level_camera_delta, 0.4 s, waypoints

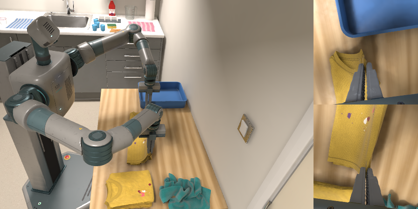R 42 923 812, 0 100 0, 99 0 13, 3. L 19 922 1196, 0 100 0, 99 0 13, 6. Base. Camera 1798, 5 61 79, 100 -8 0

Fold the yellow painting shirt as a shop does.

R502499501500500500497 L512498501500500500498
